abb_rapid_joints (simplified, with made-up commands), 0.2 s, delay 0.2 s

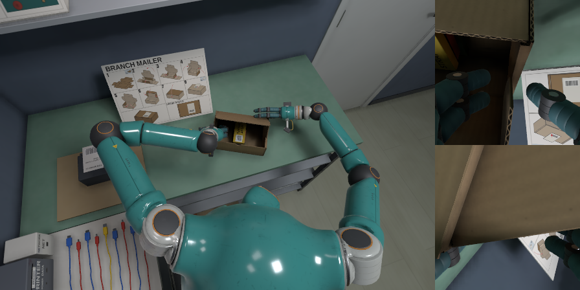R joints 60 39 -43 68 127 -59 -103, 563 -29 109, 5 94 -33, -45 32 83, 70, tips 0 -44 145, 12 43 147, -12 43 147. L joints 83 65 -81 134 40 -77 7, 469 156 107, 67 -4 -74, 1 100 -5, 33, tips 0 26 145, 12 -23 146, -12 -24 146. Torso joints 485. Base. Camera -42 102 959, 46 4 -89, 11 -99 1
T_ROB_R: MoveAbsJ [59.5,39.5,-43.1,68.1,126.9,-59.1,-103.3], v10, fine, tool0;
T_ROB_R: g_MoveTo 69.8;
T_ROB_R: Set_thumb [0.0,-44.0,145.4];
T_ROB_R: Set_index [11.5,43.1,146.6];
T_ROB_R: Set_middle [-11.5,42.9,146.5];
T_ROB_L: MoveAbsJ [82.7,65.0,-80.7,133.5,39.6,-77.0,6.7], v10, fine, tool0;
T_ROB_L: g_MoveTo 32.6;
T_ROB_L: Set_thumb [0.0,26.1,145.2];
T_ROB_L: Set_index [11.5,-23.4,146.2];
T_ROB_L: Set_middle [-11.5,-23.7,146.4];
Set_torso [484.8];
Set_base [0.0,0.0,0.0];

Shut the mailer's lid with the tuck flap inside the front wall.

T_ROB_R: MoveAbsJ [59.5,39.4,-43.0,68.0,126.9,-59.2,-103.4], v10, fine, tool0;
T_ROB_R: g_MoveTo 69.5;
T_ROB_R: Set_thumb [0.0,-44.3,145.4];
T_ROB_R: Set_index [11.5,43.3,146.5];
T_ROB_R: Set_middle [-11.5,43.4,146.6];
T_ROB_L: MoveAbsJ [84.7,64.3,-80.9,139.1,46.1,-83.1,6.0], v200, fine, tool0;
T_ROB_L: g_MoveTo 33.6;
T_ROB_L: Set_thumb [0.0,26.6,145.3];
T_ROB_L: Set_index [11.5,-24.3,146.2];
T_ROB_L: Set_middle [-11.5,-25.1,146.3];
Set_base [0.0,0.1,0.0];
